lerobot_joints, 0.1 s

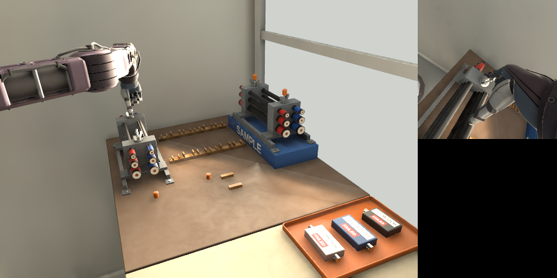R joints 88 -1 -94 60 93 -66 -9, 529 134 157, -10 -27 -96, 32 90 -29, 61, tips 13 -10 103, 15 91 103, 5 36 62, -8 34 55, -18 32 50. Torso joints 695. Base. Camera 197 -841 529, 49 75 -44, 82 -57 -7
{"j1.pos": 88.3, "j2.pos": -1.4, "j3.pos": -93.8, "j4.pos": 60.4, "j5.pos": 93.3, "j6.pos": -66.0, "j7.pos": -9.1, "grip.pos": 76, "thumb_x.pos": 13.0, "thumb_y.pos": -10.2, "thumb_z.pos": 103.3, "index_x.pos": 15.5, "index_y.pos": 90.8, "index_z.pos": 103.4, "middle_x.pos": 5.1, "middle_y.pos": 36.2, "middle_z.pos": 62.2, "ring_x.pos": -8.3, "ring_y.pos": 33.6, "ring_z.pos": 55.4, "little_x.pos": -18.1, "little_y.pos": 32.2, "little_z.pos": 49.8, "t1.pos": 695.0, "forward.pos": 0.0, "left.pos": 0.0, "turn_left.pos": 0.0}

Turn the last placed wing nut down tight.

{"j1.pos": 88.2, "j2.pos": -1.3, "j3.pos": -93.8, "j4.pos": 60.2, "j5.pos": 93.2, "j6.pos": -66.0, "j7.pos": -9.2, "grip.pos": 79, "thumb_x.pos": 12.9, "thumb_y.pos": -10.5, "thumb_z.pos": 103.9, "index_x.pos": 12.5, "index_y.pos": 96.8, "index_z.pos": 100.4, "middle_x.pos": 5.1, "middle_y.pos": 36.2, "middle_z.pos": 62.3, "ring_x.pos": -8.3, "ring_y.pos": 33.6, "ring_z.pos": 55.9, "little_x.pos": -17.6, "little_y.pos": 32.3, "little_z.pos": 49.0, "t1.pos": 695.0, "forward.pos": 0.1, "left.pos": -0.1, "turn_left.pos": 0.0}
